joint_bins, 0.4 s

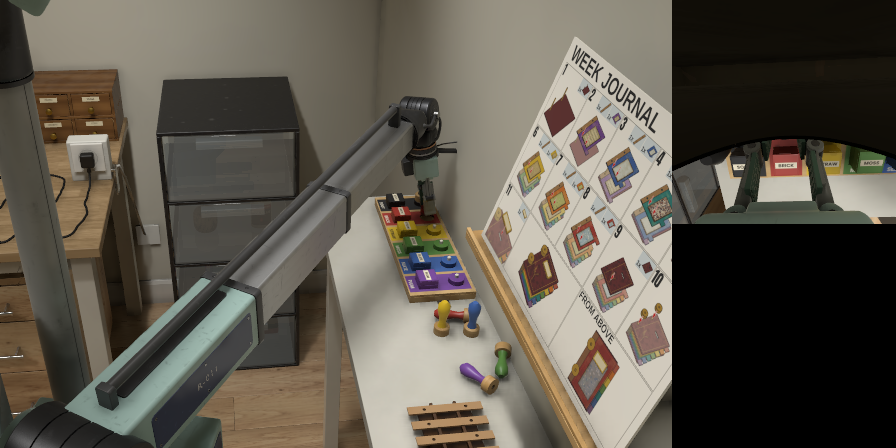R joints -70 93 276 278 -8 -87 55, 428 965 905, 17 5 -98, 27 -96 0, 30. Torso joints 588. Base. Camera 402 -551 1788, -10 84 -53, 99 14 3

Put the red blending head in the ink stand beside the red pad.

128 126 128 128 128 130 128 55 128 128 128 128
